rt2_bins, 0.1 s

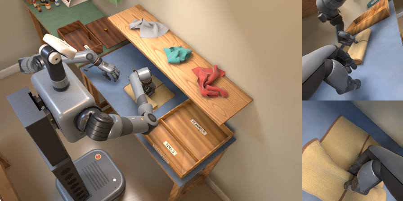R 541 53 876, -40 2 -92, 92 0 -40, 13, tips 16 21 124, 24 51 125, 6 52 126, -14 61 120. L 430 254 901, 15 -22 -96, -55 79 -27, 26, tips 17 -25 123, 25 -68 125, 6 -68 125, -14 -68 121. Base. Camera -111 -728 2259, 39 42 -82, 78 -62 5

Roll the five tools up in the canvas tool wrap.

0 130 128 126 128 130 128 255 128 128 128 128 128 128 128 128 128 128 128 128 128 128 128 128 128 128 185 128 128 128 128 128 128 128 128 128 128 128 128 128 128 128
